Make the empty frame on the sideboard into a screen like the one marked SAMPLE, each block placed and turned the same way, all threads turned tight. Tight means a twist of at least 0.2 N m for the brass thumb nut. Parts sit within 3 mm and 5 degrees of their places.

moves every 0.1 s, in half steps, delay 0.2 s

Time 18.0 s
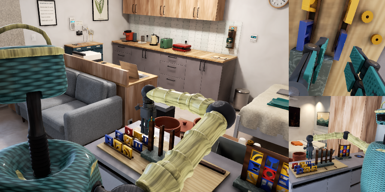C521 R509673568500600500568500573040e578601470

R499512502
R502528504
R502542507
R500546506502498501500
R500538503
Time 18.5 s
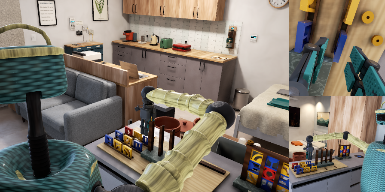C521 R510675569500600500568500573040e578602471

R500524500e503518503
hold
R498504499
hold
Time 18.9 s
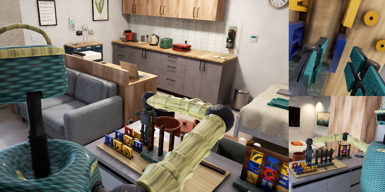C521 R510683570499600500567500574040e578607472

R498500499500500500460
hold
R499498502
hold
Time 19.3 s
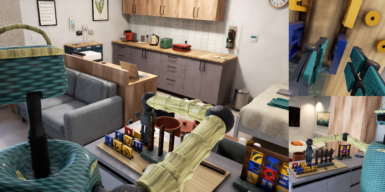C521 R510684570499600500567500574040e579607472

hold
hold
R498490499
R498474499
R501446498
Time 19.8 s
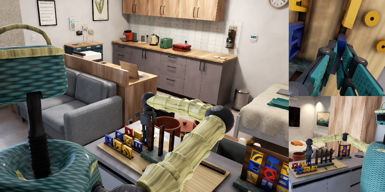C521 R510684570499600500567500574011e578607472

R504418495
R518402489
R535402477
R550410466
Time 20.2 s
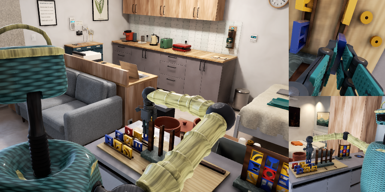C521 R510673570499600501567500574011e579602470

R560418457
R560424451e545478441
R552422445e542484444
R545420438
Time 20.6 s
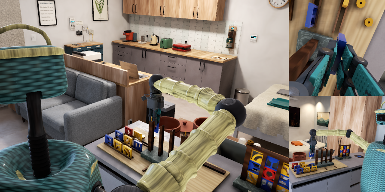C521 R520654563499600501567500574011e585594460

R537422432
R527422428
R517424425
R511432428
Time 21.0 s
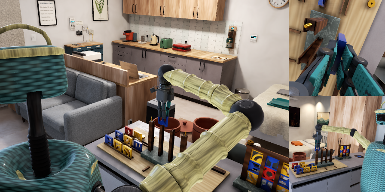C521 R530637550499600501567500574011e595590447

R504448433
R501478446
R501516464
R500536482
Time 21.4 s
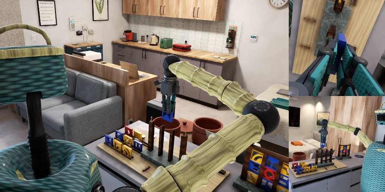C521 R533622534499600501567500574011e600586435

R500536494
R498522499
hold
hold
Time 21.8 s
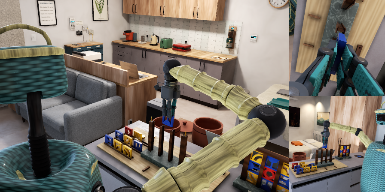C521 R534628529499600500567500574011e603588432

hold
hold
R498502499
R498504499
R498506499500498500500
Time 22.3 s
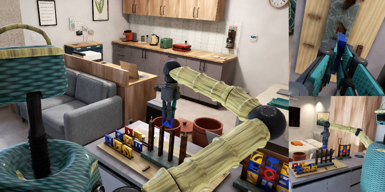C521 R534629529499600500567500574011e603589431

R498508499
R499510502
R499510502
R498510499
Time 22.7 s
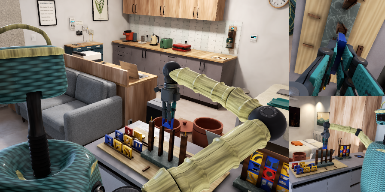C521 R534630529499600500567500574011e604589431

R498510499e504512501
R498510499
R498512499
R497510500
